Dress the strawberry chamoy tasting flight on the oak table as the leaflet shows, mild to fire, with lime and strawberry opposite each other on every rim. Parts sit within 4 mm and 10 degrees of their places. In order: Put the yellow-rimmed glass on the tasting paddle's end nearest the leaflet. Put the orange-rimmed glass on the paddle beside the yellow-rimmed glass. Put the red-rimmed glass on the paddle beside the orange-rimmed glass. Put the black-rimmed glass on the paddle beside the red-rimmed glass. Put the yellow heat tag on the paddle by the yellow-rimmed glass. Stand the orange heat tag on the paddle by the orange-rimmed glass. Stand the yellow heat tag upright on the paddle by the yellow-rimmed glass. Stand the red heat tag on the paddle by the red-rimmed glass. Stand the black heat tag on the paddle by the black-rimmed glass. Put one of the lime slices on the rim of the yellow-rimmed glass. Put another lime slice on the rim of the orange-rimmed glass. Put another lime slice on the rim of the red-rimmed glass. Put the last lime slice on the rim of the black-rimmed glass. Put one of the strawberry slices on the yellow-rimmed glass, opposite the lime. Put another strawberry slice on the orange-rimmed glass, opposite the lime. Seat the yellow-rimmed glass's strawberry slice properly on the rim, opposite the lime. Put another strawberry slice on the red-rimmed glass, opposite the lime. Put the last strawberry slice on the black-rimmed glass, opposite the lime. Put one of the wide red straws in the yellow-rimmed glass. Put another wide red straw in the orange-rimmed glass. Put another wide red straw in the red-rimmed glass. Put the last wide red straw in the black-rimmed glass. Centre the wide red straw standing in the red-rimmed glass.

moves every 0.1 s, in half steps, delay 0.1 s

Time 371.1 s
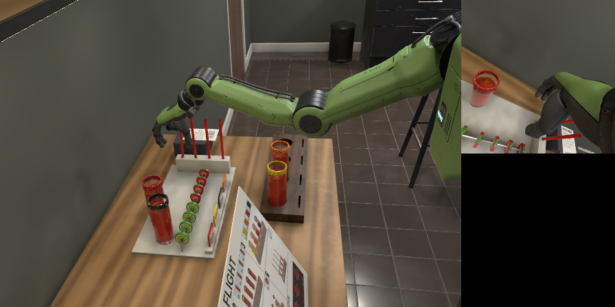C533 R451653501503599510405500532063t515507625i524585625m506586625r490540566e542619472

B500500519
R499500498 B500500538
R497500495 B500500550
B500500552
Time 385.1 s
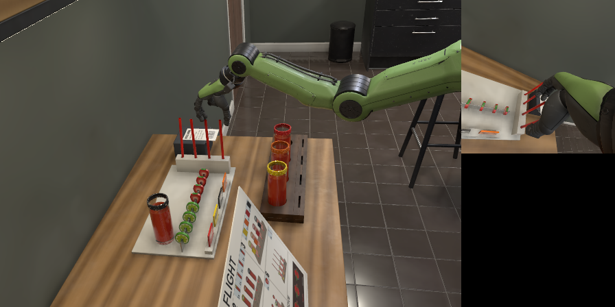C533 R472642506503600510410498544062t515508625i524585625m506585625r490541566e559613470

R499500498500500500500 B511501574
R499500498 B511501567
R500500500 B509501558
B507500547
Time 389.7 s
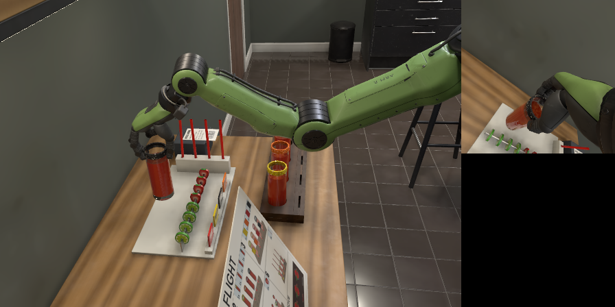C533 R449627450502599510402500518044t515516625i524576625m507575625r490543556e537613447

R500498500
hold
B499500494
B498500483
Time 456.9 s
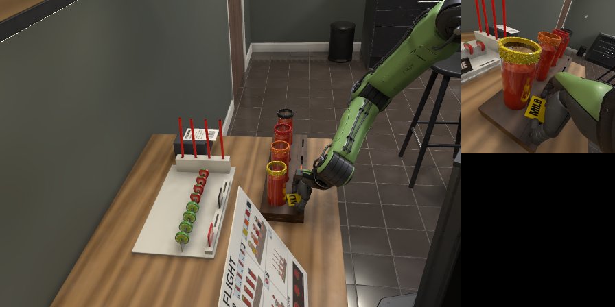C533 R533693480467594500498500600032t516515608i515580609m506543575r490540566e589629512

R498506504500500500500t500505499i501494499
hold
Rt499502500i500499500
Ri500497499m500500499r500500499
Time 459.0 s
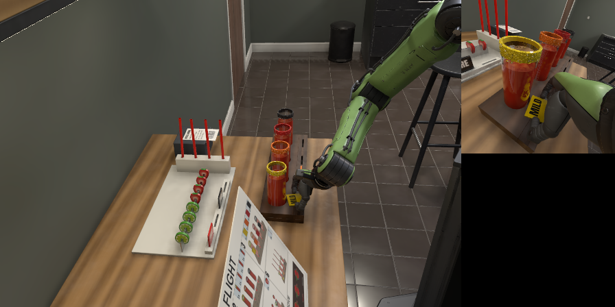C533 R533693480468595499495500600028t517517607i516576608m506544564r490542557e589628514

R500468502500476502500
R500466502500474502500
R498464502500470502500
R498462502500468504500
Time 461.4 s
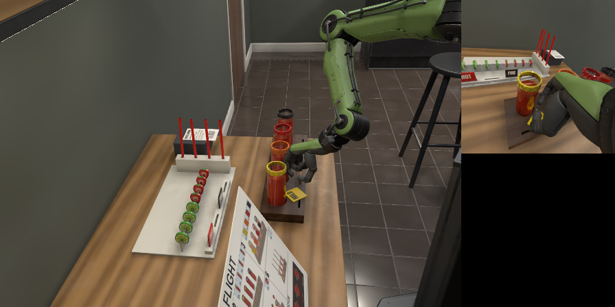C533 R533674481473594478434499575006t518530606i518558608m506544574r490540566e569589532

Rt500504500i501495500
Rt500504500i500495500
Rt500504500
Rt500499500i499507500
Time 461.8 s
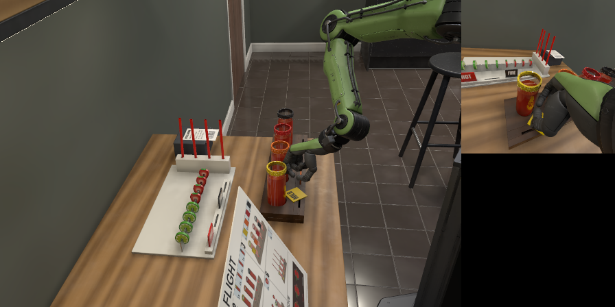C533 R533674481473594478434499575000t518535607i519553608m506544574r490540566e569589532

R502506504500506500500t499490500i498517499
R502512510498514500500t498482500i497524499
R504520514498522502500t498481502i497520501
R504524516498526502500t499488502
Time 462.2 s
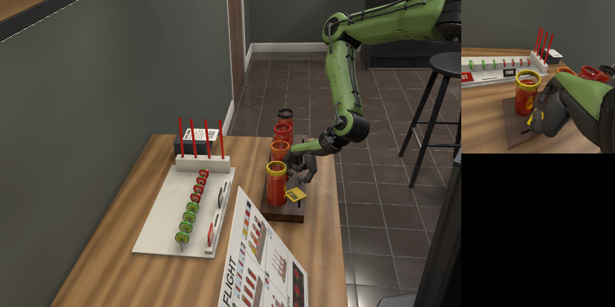C533 R533676481472593478437499578014t517527607i517568608m506544574r490540566e572592533

R506524514498524500500t499494501
R504520510498520500500
R502512506500512500500t500499500
hold
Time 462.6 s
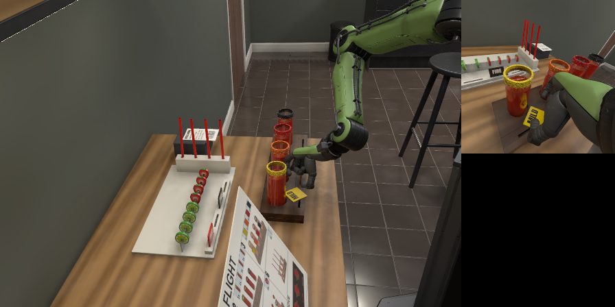C533 R534680484468593482451500587032t515515608i516579609m506544574r490540566e580602533

hold
hold
R502512500500500498500
R502524502502500494500
R502536502504500492500
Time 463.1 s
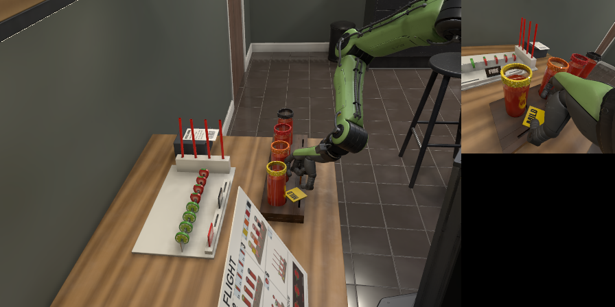C533 R534682485468593483453500588032t516514608i516579609m506544574r490540566e581603532

R500540502506500490500
R500538502506500490500
R500530500504500492500
R500518500502500496500
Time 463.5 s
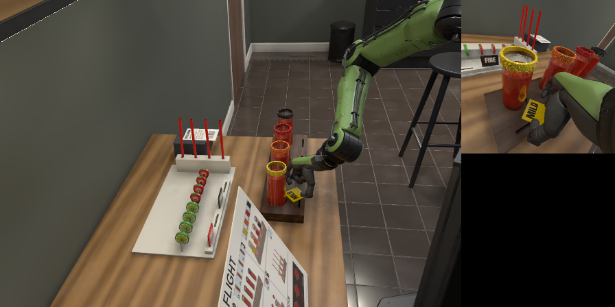C533 R534690486475596487453500588032t516514608i516579609m506544574r490540566e587612529

hold
hold
hold
R500502500502500498500
R500506500
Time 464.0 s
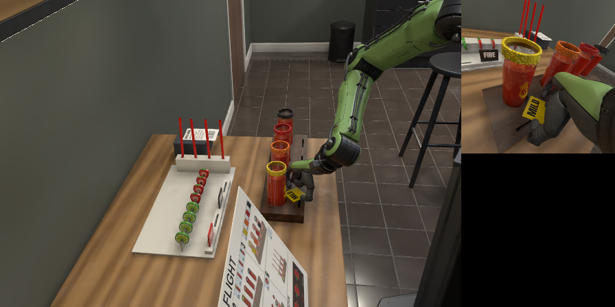C533 R534692486476596487453500588032t516514608i516579609m506544574r490540566e587613528

R500506500502500498500
R500504500
R500502500
hold
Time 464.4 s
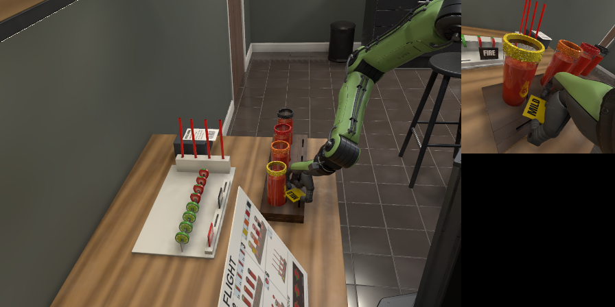C533 R534693486478597488453500588032t516514608i516579609m506544574r490540566e588614528

hold
R500502500
hold
R500502500
hold
Rt499499501
hold
Rt500503499i501496499
Rt500505498i501495498
R498502502502500500500i501496499
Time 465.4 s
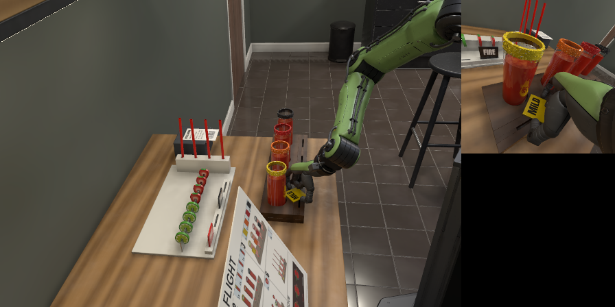C533 R535693486478597488453500588031t516515608i516579609m506544574r490540566e588615528

R498502500t499499500i500499499
R500502500t499501500i500496499m500500499r500500499
R500502500500500500500t500502501i501495499m500500497r500500497
Rt501504499i501494499
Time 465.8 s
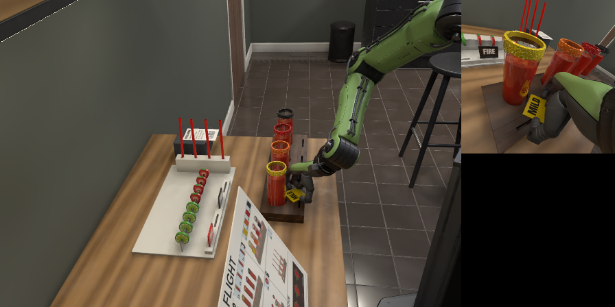C533 R535694486478597489453500588028t516517607i516576607m506544574r490540566e588615527

Rt500504499m500500497r500500497
Rm500500497r500500497
Rm500500497
Rm500500497r500500497
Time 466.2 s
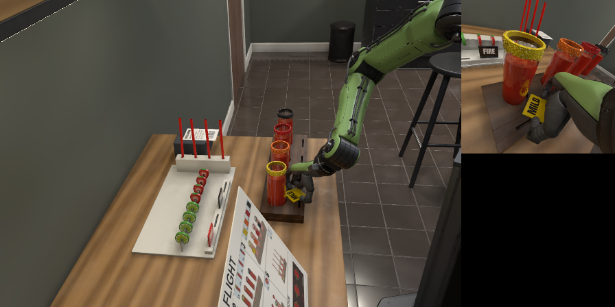C533 R535694486478597489453500588028t517517607i517576607m506544570r490540562e588615527

hold
Rm500500497r500501498
hold
hold
R498498500500496500500m500501498r500501499
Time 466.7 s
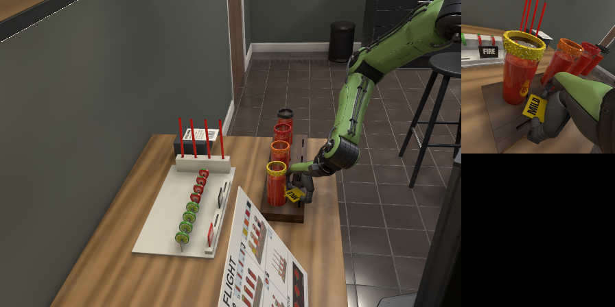C533 R535694486478597489452500588028t517517607i517576608m506544566r490541559e588615527

R498494500500492500500
R500490500500490500500
R502488500500490500500
R502488500500490500500
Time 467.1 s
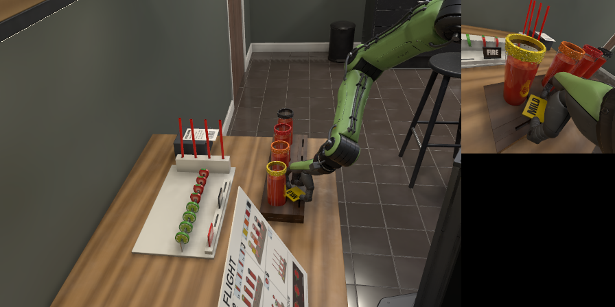C533 R534692486479597488448500585028t517517607i516576608m506545564r490542558e587613529

R500488500500490500500
R500492500
hold
hold
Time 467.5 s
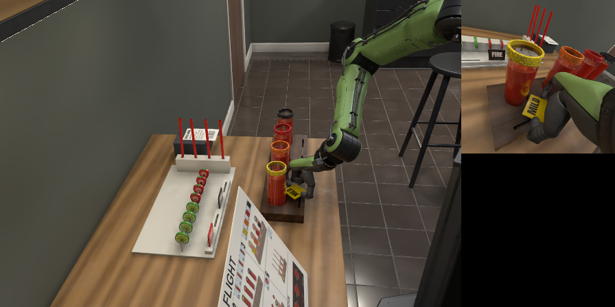C533 R535690486480597487443500582028t517517607i516576608m506545564r490542558e585609530

R506498494498496498500
R512498488498494498500
R518496482498492496500
R520494478498490494500
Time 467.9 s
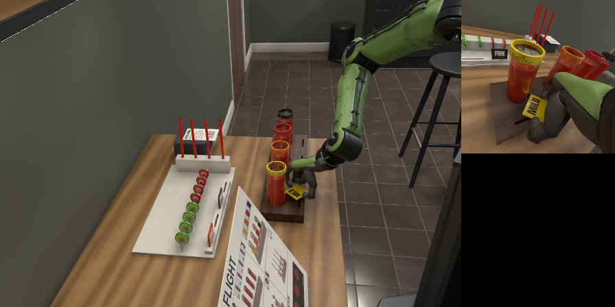C533 R536690484481597485441501581028t517517607i516576608m506545564r490542558e585609531

R524492474498486494500
R526492472496484494500
R524492470496484494500
R522492470496484494500
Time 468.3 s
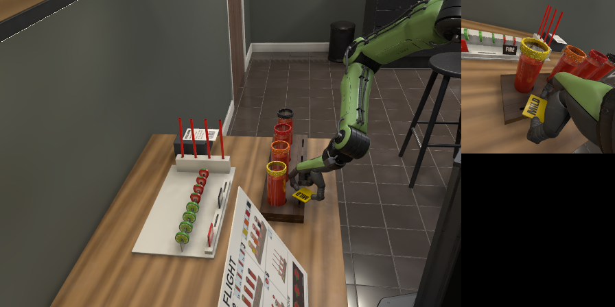C533 R541688478488597481433506574028t517517607i516576608m506545564r490542558e587609531

R518494470496484494500
R514494470496484496500
R510494470496482496500
R508494470496482496500
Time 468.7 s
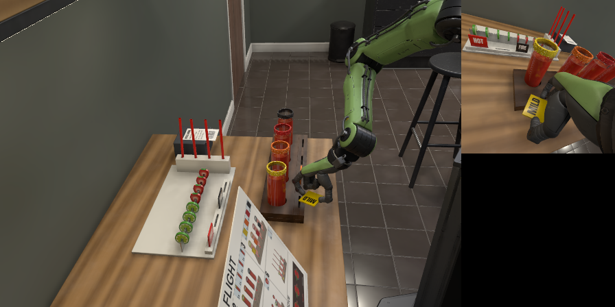C533 R544687472493597478426510566028t517517607i516576608m506545564r490542558e588610531

R504494470496482498500
R500496470496482498500
R496496472498482500500
R494498474498484500500
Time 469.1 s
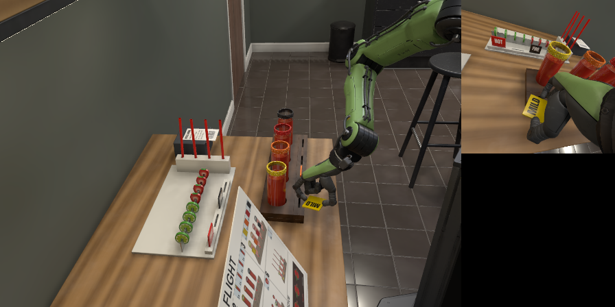C533 R545686466497597475418512556028t517517607i516576608m506545564r490542558e588610531

R494498476498484500500
R492500476496482502500
R490500476496482502500
R488500476498482502500
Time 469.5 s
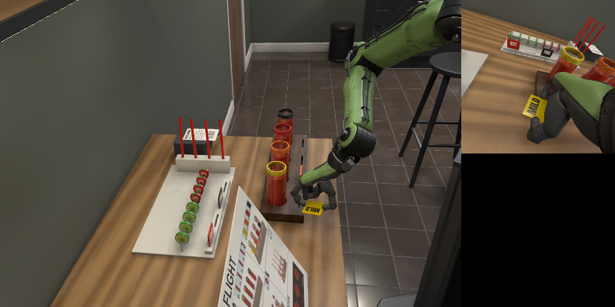C533 R543686461500596473411512545028t517517607i516576608m506545564r490542558e587612530

R488500478498482502500
R488502480498482504500
R486502480500482504500
R486504480500484504500
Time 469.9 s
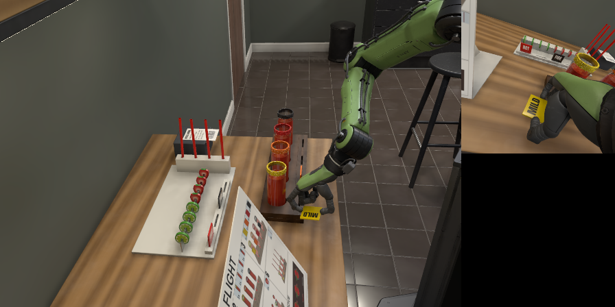C533 R541686456502596472406511531028t517517607i516576608m506545564r490542558e586613528

R488506482500484504500
R490506484500484504500
R490508486500482504500
R490508486500482504500
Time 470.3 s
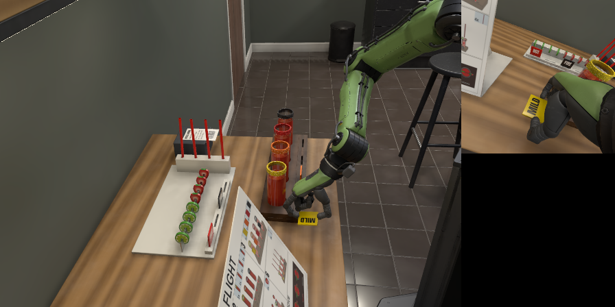C533 R538687453503596473403509522028t517517607i516576608m506545564r490542558e586614527

R492510486500484504500
R492510486500484504500
R492510488500484504500
R492510488500482504500
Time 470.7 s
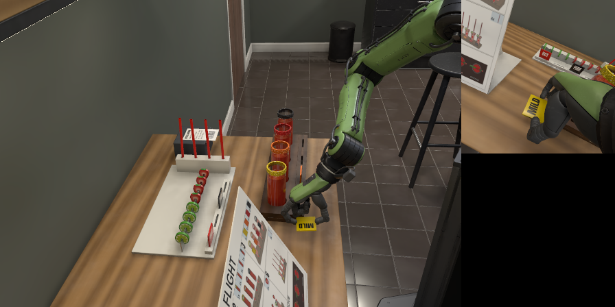C533 R537690450504596473401506510028t517517607i516576608m506545564r490542558e587616526

R494512488500482504500
R494514488502484504500
R494512488502484504500
R494512488502484506500
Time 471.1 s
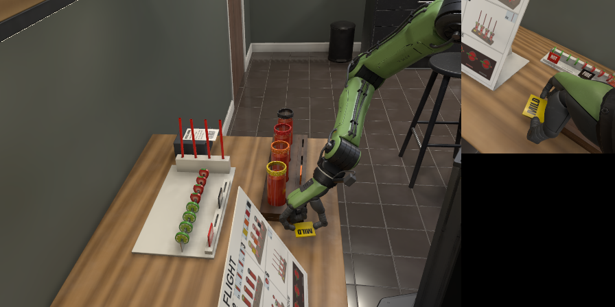C533 R535693448504597475400503496028t517517607i516576608m506545564r490542558e588619524

R494512488500484506500
R496514490500486504500
R498518492500490504500
R498524494502494502500
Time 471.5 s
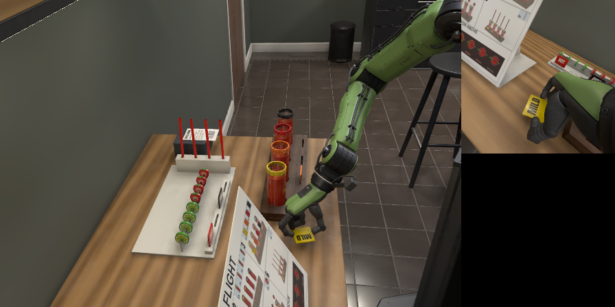C533 R534695446503597476401500487028t517517607i516576608m506545564r490542558e589620523

R498524498
R500520500500498500500
R500516500
R500512500
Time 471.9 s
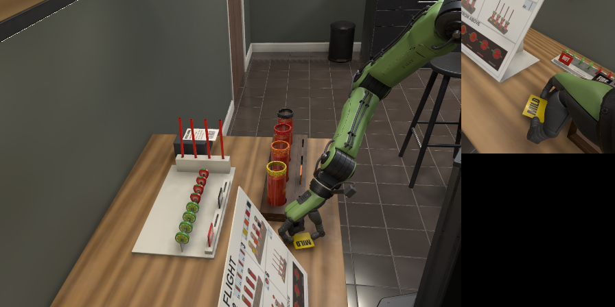C533 R534700445504597476401500484028t517517607i516576608m506545564r490542558e591624520

R500508500
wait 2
Rt499503499i500496499
Rt500501500i500498500
Rt500499500i500501500
Rt500498500i500502500
Rt499497502i499504502
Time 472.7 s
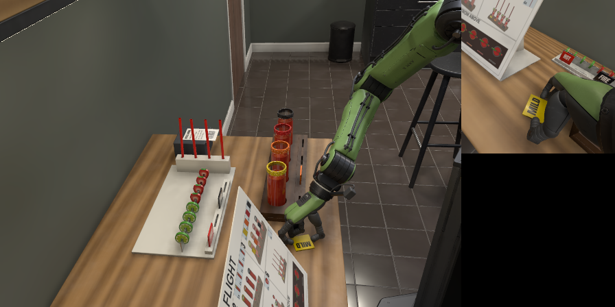C533 R534701445504597476401500484030t517516607i516577608m506545564r490542558e592625519

hold
Rt500497502i500501501
Rt500496502i500501501
R498500500
R498482500
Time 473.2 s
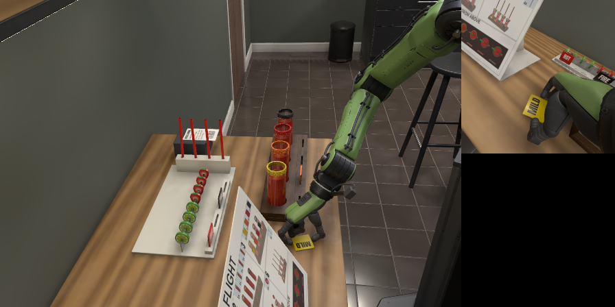C533 R534701445504597476401500484031t516516608i516580609m506545564r490542558e592624519

R500462502502500502500t499496501
R512454516510502500500t499499500m500499503r500499502
R526460536520504498500t500501499m500499506r500499505
R541468553528506496500t500502499m500499507r500499506
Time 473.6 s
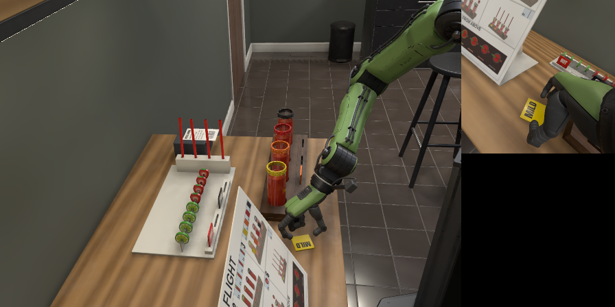C533 R535695447503598479401500485035t516512610i516580610m506545565r490542558e589620523

R547476565532508494500m500500506r500499505
R549484571534510494500m500500504r500500503
R549488575536510492500m500500503r500500502
R549492579536510492500
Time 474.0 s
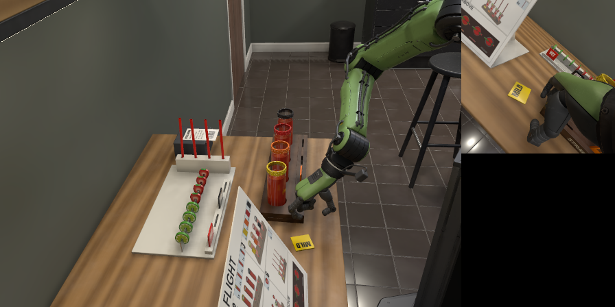C533 R543689460507600499401507491033t516514609i516580610m506544572r490540565e587612529

R547496581536512492500r500500501
R543496583536514492500
R541496585536514492500
R539494585536514492500
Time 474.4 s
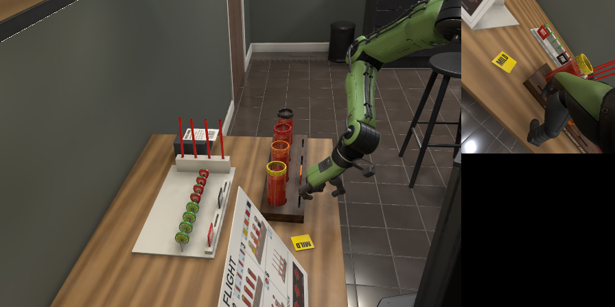C533 R553688478513596523401513502033t516514609i516580610m506544574r490540566e589608533

R539492587538514494500
R535488590538516494500
R531486592536516496500
R529484592536516498500
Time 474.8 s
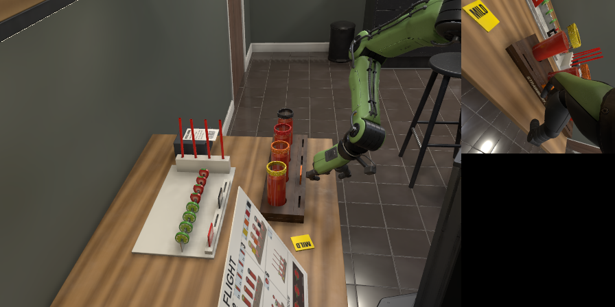C533 R561686497521587545402515516033t516514609i516580610m506544574r490540566e591605536

R527482590536516498500
R523482586536514498500
R521482580534514498500
R517484568528512500500
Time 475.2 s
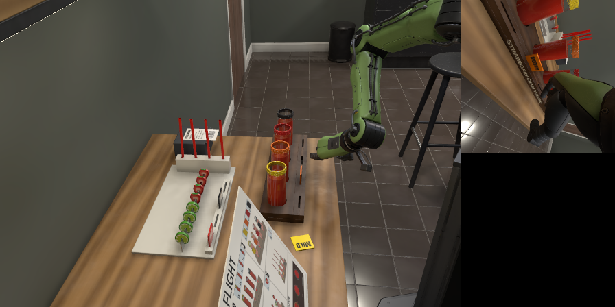C533 R567682516528573563405511530033t516514609i516580610m506544574r490540566e592602538

R515486550522508500500
R506490528512504500500
hold
hold
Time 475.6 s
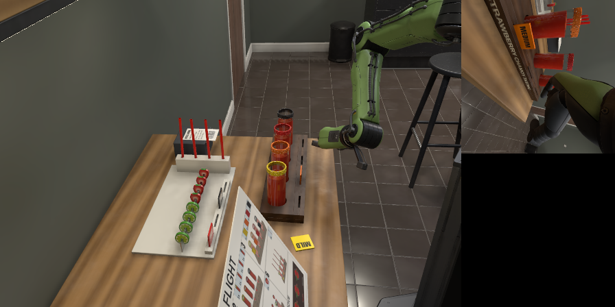C533 R570679527533562571407506537033t516514609i516580610m506544574r490540566e593600539

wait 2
B500500501
B500500506
B500500517
B500500530
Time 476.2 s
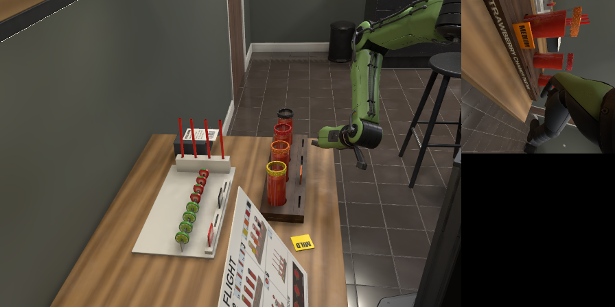C533 R569679527532562572407506536033t516514609i516580610m506544574r490540566e592600538

B500500543
B500500553
R498500498 B500500563
B500500570
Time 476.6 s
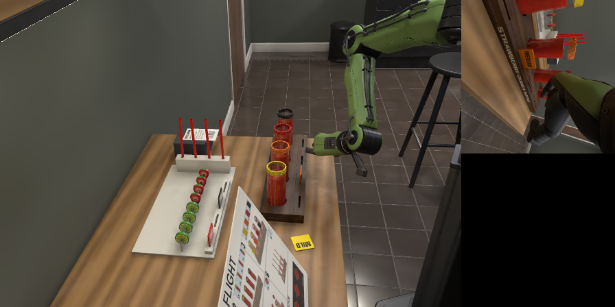C533 R562679517524562575404506526033t516514609i516580610m506544574r490540566e584600531

R500498498 B500500576
R500498498 B500500580
B500500582
B500500582
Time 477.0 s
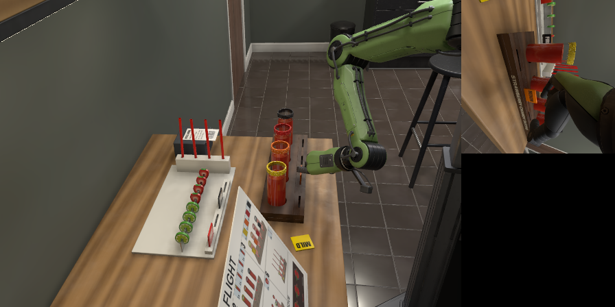C533 R551679494508562578400506505033t516514609i516580610m506544574r490540566e570600513

B500500579
B500500575
B500500568
B500500560
